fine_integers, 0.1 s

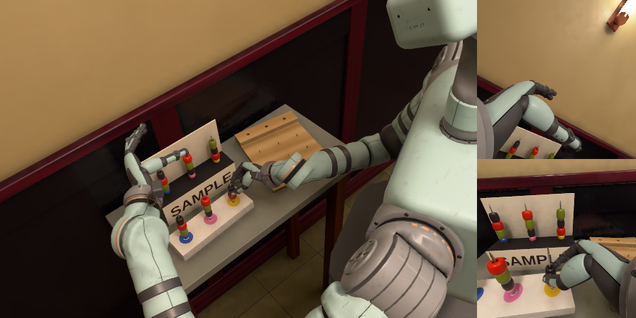R 473 -50 80, 53 51 -68, 70 -72 0, 7, tips 15 24 105, 13 50 106, 6 38 53. L 487 116 402, -7 -100 -4, -98 8 -19, 81, tips 13 10 103, 18 -89 104, 3 -89 105. Camera 17 538 962, 40 -56 -72, -87 -47 -12
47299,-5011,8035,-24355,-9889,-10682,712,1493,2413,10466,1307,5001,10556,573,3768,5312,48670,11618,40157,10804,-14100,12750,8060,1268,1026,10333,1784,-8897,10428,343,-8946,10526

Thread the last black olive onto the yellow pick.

47315,-4986,8083,-24360,-9888,-10673,918,1489,2262,10475,1303,5230,10563,571,3766,5299,48667,11627,40165,10808,-14111,12753,8060,1266,1025,10334,1784,-8896,10429,343,-8945,10527
